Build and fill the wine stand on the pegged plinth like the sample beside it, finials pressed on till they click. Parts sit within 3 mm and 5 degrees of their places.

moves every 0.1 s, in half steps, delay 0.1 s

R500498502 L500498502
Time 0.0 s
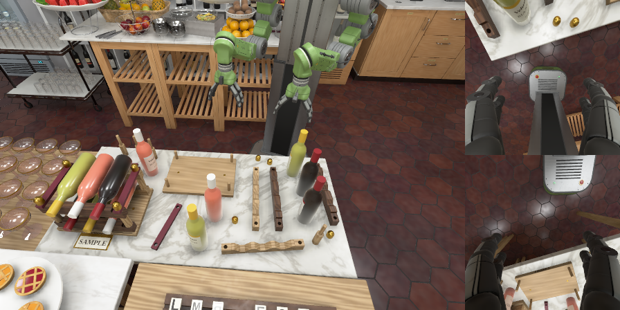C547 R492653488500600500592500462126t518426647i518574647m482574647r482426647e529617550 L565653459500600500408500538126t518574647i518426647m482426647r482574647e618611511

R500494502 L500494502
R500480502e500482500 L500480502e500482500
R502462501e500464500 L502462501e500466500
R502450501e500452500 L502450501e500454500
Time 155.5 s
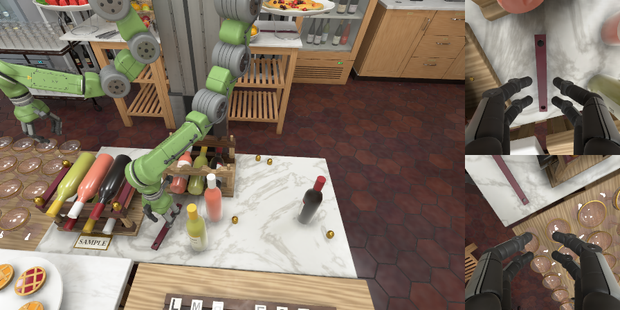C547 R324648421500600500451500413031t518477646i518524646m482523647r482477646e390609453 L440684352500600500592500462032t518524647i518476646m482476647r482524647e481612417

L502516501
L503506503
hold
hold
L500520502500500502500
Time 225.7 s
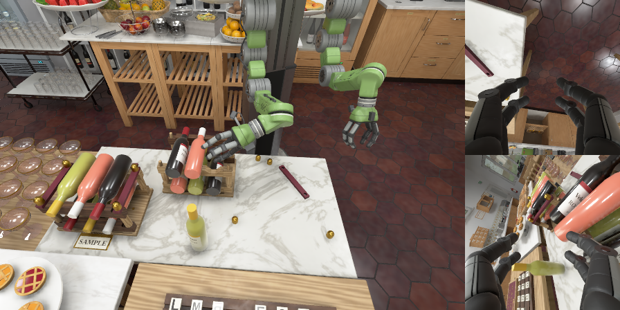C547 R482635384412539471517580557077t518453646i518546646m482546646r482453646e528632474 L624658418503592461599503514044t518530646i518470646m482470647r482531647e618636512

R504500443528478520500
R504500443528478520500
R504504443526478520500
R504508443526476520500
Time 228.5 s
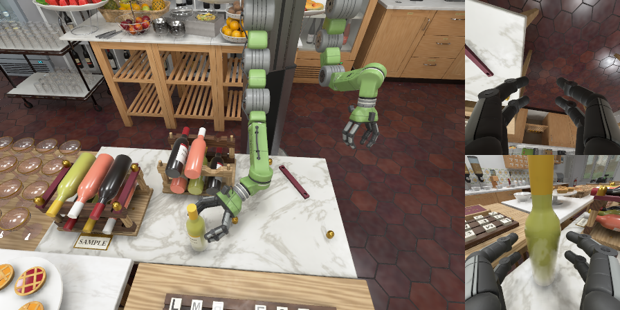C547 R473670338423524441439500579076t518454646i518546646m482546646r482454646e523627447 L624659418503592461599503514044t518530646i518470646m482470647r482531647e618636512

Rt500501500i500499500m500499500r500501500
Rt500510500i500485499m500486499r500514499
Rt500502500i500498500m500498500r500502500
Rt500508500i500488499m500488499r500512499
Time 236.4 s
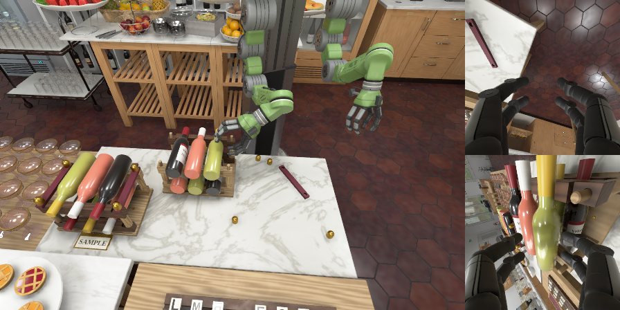C547 R492648409421557478560580495063t518461646i518539646m482540646r482461646e526639494 L623643425502595470593509535044t518530646i518470646m482470647r482531647e618628508

R503432503 L500466515505488505500
R500440502 L499482511
R499452502 L500492506
R500464502e502478491 Le500482506
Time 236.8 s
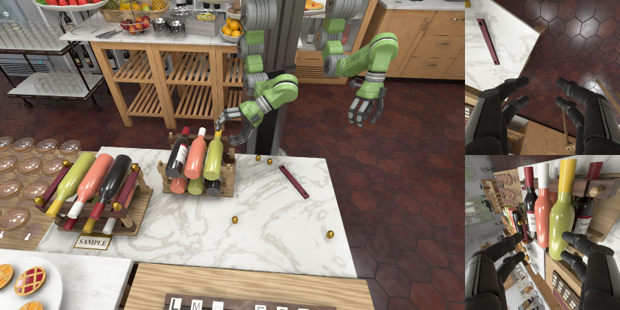C547 R493635409421558478560580495063t518461646i518539646m482540646r482461646e527635490 L623637427502596473590510541044t518530646i518470646m482470647r482530647e618622507

R500474502 Le500482506
R500486502 L500500502
hold
hold
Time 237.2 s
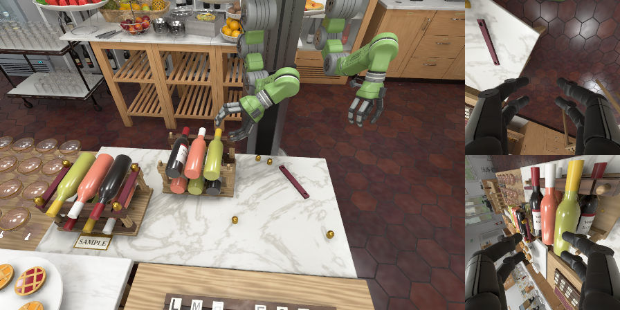C547 R493631409421558478560580495063t518461646i518539646m482540646r482461646e527631489 L623637427502596473590510541044t518530646i518470646m482470647r482530647e618620508

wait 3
B501499495
B502497485
B503495473
B505494463
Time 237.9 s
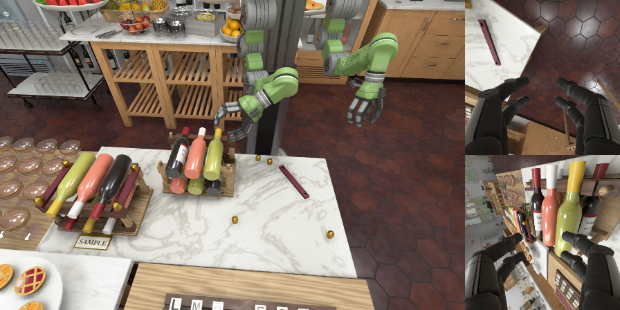C547 R491630410421557480559580494063t518461646i518539646m482540646r482461646e526631489 L621637426501596473591511540044t518530646i518470646m482470647r482530647e617620507

B506492453
B508490444
B508488436
B509487429
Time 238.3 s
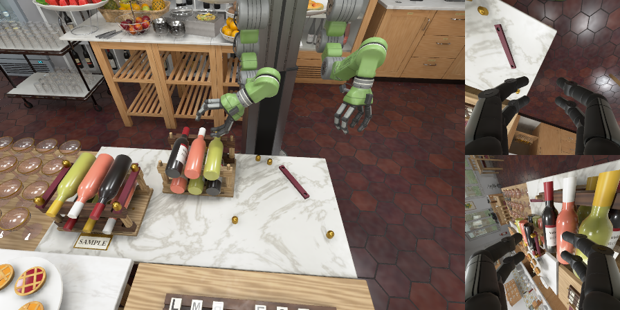C547 R473631417419557490558580486063t518461646i518539646m482540646r482461646e518631491 L604637416497596473595510528044t518530646i518470646m482470647r482530647e611620497

B509486423
B510486419
B510485416
B511485416
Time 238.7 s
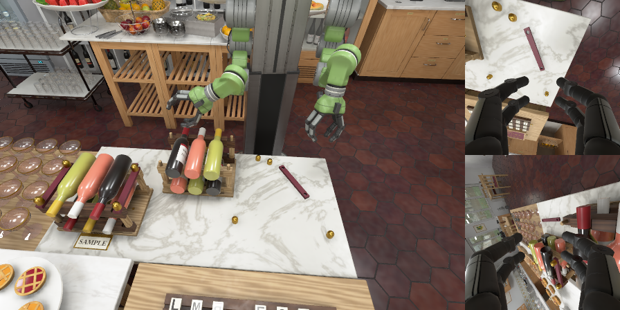C547 R445631434418557508554580474063t518461646i518539646m482540646r482461646e505631496 L573637405492596474599510507044t518530646i518470646m482470647r482530647e597620482

B511485416
B510485419
B509486422
B509487426
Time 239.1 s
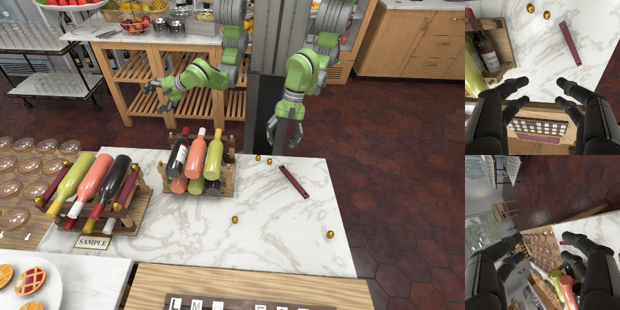C547 R422631455422557524548580464063t518461646i518539646m482540646r482461646e492631505 L541637400487596476598510486044t518530646i518470646m482470647r482530647e578620470

B509488433
L505498503500500500500 B508489441
B507491450
B505493460
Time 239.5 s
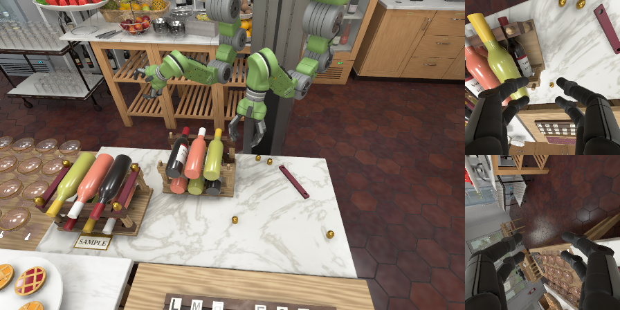C547 R403631484429558541538580454063t518461646i518539646m482540646r482461646e483631515 L507637403482596480593510464044t518530646i518470646m482470647r482530647e561620463

B504495470
L504498501 B502497481
hold
hold
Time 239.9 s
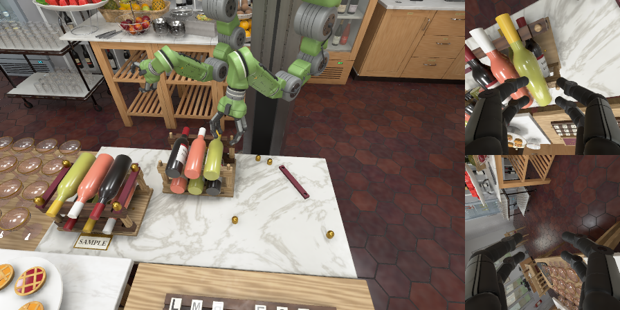C547 R396631496434558548534580450063t518461646i518539646m482540646r482461646e480631520 L493637407480596482589510456044t518530646i518470646m482470647r482530647e553620461

hold
hold
hold
hold
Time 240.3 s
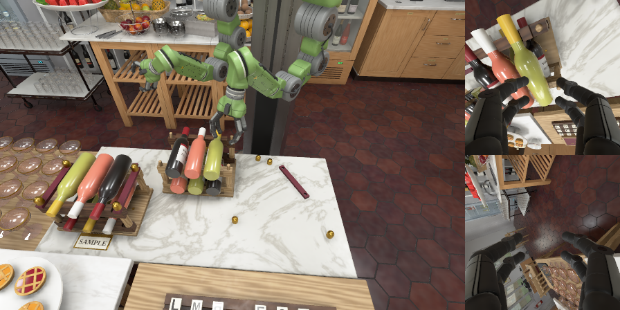C547 R397631496433557548533580450063t518461646i518539646m482540646r482461646e480631520 L493637407480596482589510456044t518530646i518470646m482470647r482530647e552620461

hold
hold
hold
R498512482494502500500t500505500i500495500m500494500r500505500
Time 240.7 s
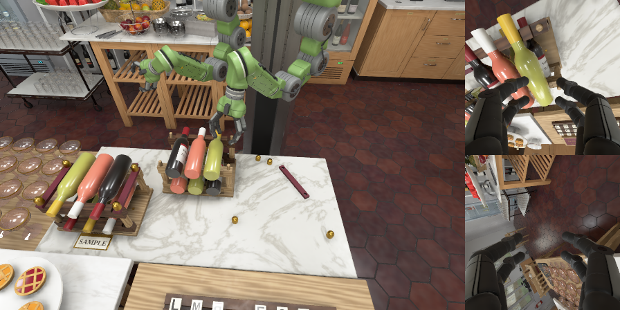C547 R397631496434557548534580450063t518461646i518539646m482540646r482461646e480631520 L493637407480596482589510456044t518530646i518470646m482470647r482530647e552620461

R493528463487506499500t500511500i500489500m500489500r500511500
R485544440481508499500t500512500i500488500m500488500r500512500
R481554426475510500500t500507500i500493500m500493500r500507500
R479560419469512500500t500509498i500486497m500485497r500514497
